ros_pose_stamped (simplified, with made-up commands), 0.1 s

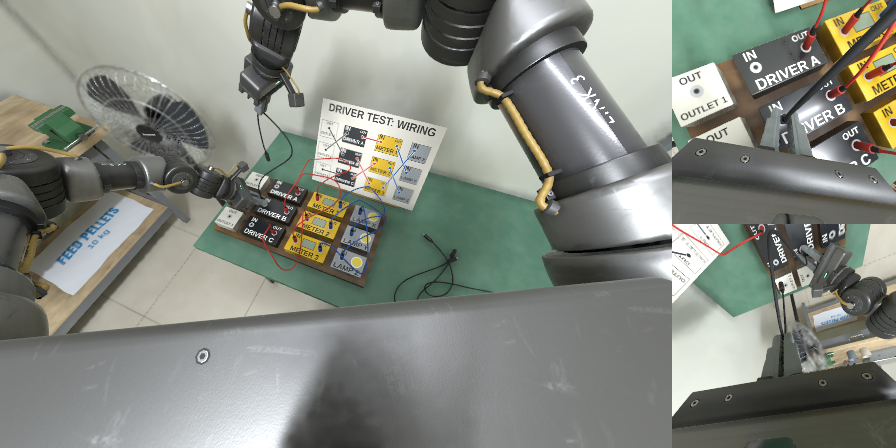R 647 130 388, 31 39 -87, -80 60 -1, 3. L 598 213 75, 24 -50 -83, -90 -43 0, 12. Base. Camera 118 -5 728, 48 -5 -87, -9 -100 0
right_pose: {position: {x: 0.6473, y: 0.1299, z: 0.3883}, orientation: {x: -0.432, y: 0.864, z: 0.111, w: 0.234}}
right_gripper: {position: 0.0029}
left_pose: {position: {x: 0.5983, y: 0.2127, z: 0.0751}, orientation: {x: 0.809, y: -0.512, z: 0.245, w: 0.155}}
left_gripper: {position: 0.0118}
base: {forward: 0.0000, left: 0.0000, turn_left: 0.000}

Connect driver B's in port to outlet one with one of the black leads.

right_pose: {position: {x: 0.6475, y: 0.1299, z: 0.3881}, orientation: {x: -0.432, y: 0.864, z: 0.111, w: 0.234}}
right_gripper: {position: 0.0002}
left_pose: {position: {x: 0.5971, y: 0.2135, z: 0.0666}, orientation: {x: 0.809, y: -0.512, z: 0.244, w: 0.155}}
left_gripper: {position: 0.0000}
